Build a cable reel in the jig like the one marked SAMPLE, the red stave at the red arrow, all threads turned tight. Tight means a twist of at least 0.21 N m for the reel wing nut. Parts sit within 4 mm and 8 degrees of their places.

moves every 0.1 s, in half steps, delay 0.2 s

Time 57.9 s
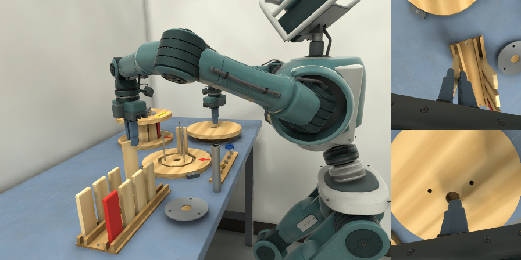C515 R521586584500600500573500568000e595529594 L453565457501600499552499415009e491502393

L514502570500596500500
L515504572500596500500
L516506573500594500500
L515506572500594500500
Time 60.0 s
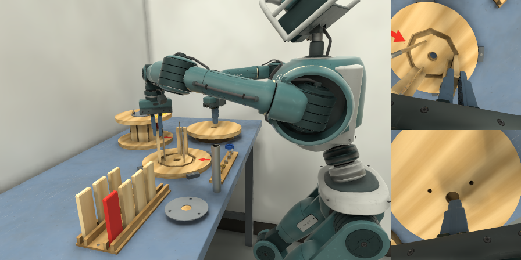C515 R521586584500600500573500568000e595529594 L464575500500600499402500482009e488514429

L500510500
hold
hold
L500502500500500500510
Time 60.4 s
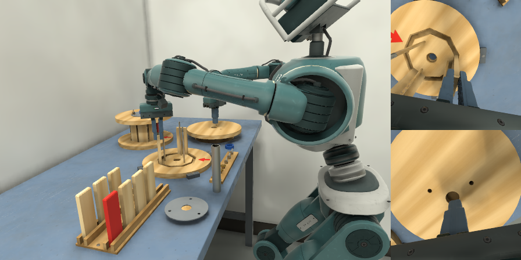C515 R521586584500600500573500568000e595529594 L464577500500600500402500482009e488515429

L500502500500500500509
hold
hold
L500488500
L500470500
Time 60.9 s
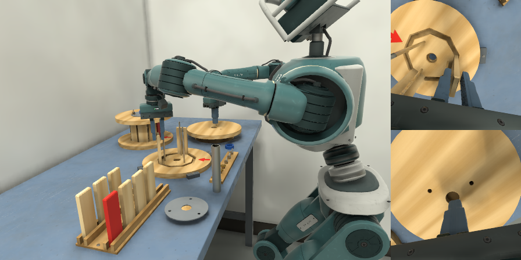C515 R521586584500600500573500568000e595529594 L464578500500600499402500482018e488515429

L500446500500500500510
L500428500
L500432497
L501458493500502500500
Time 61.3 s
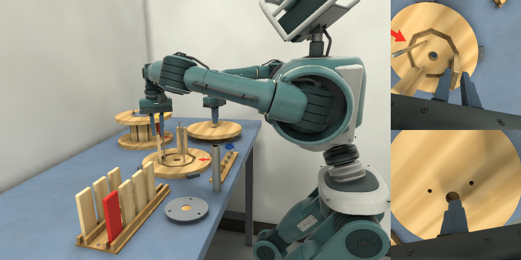C515 R521586584500600500573500568000e595529594 L464569500500600499402500482024e489511429

L502484474500506500500
L500500448500510500500
L498506424500516500500
L499508408500520500500
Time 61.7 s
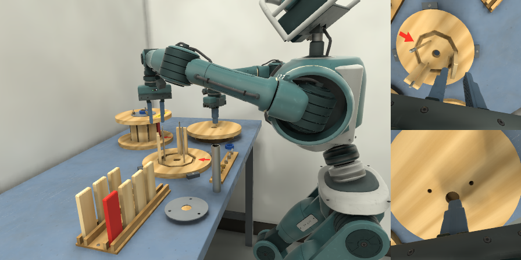C515 R521586584500600500573500568000e595529594 L464561494500600500401500487028e489508422

L500508398500522500500e497498398
L500510395499522499500e504500399
L501510397499520499500e510506402
L501510397500522500500
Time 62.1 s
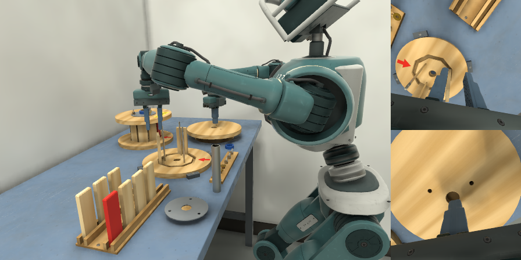C515 R521586584500600500573500568000e595529594 L464563472500600500400500503028e488508400

L500508398500522500500
L498508397499522499500
L500508398499522499500
L500508401499520499500
